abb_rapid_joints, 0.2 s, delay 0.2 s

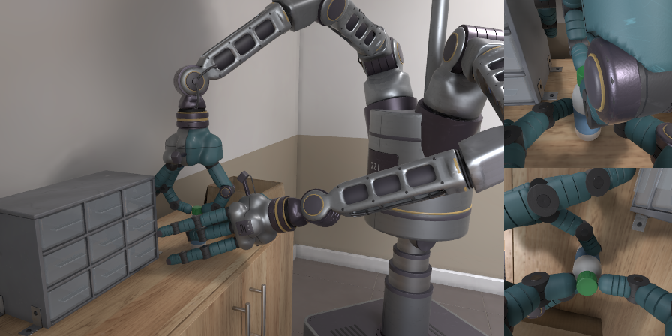R joints -37 81 -47 63 -146 -56 -145, 816 64 101, -1 0 -100, 83 -56 -1, 26, tips 0 -29 208, 37 163 207, 0 25 210, -37 162 208. L joints 64 91 53 98 38 6 -64, 807 73 60, 64 -71 -30, -74 -67 0, 35, tips 0 33 231, 37 -136 228, 0 -30 234, -37 -125 232. Torso joints 192. Camera 1031 1057 442, -35 -91 -21, -94 35 0
T_ROB_R: MoveAbsJ [-37.4,80.5,-46.8,63.3,-145.8,-56.1,-145.5], vmax, fine, tool0;
T_ROB_R: g_MoveTo 26.4;
T_ROB_R: Set_thumb [0.0,-29.5,207.8];
T_ROB_R: Set_index [36.8,163.4,207.5];
T_ROB_R: Set_middle [0.0,25.2,209.7];
T_ROB_R: Set_ring [-36.8,162.2,208.1];
T_ROB_L: MoveAbsJ [63.9,91.4,53.5,97.6,37.9,5.6,-63.9], vmax, fine, tool0;
T_ROB_L: g_MoveTo 34.8;
T_ROB_L: Set_thumb [0.0,33.1,231.1];
T_ROB_L: Set_index [36.8,-135.9,228.1];
T_ROB_L: Set_middle [0.0,-30.0,233.5];
T_ROB_L: Set_ring [-36.8,-125.0,232.1];
Set_torso [191.9];

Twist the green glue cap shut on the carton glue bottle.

T_ROB_R: MoveAbsJ [-38.4,81.2,-49.1,63.9,-142.7,-56.3,-133.9], vmax, fine, tool0;
T_ROB_R: g_MoveTo 6.3;
T_ROB_R: Set_thumb [0.0,-16.9,202.1];
T_ROB_R: Set_index [36.9,146.5,220.7];
T_ROB_R: Set_middle [0.0,7.2,201.4];
T_ROB_R: Set_ring [-36.9,146.6,220.3];
T_ROB_L: g_MoveTo 20.2;
T_ROB_L: Set_thumb [0.0,10.4,223.1];
T_ROB_L: Set_index [36.9,-142.8,223.5];
T_ROB_L: Set_middle [0.0,4.2,220.2];
T_ROB_L: Set_ring [-36.9,-125.1,232.0];
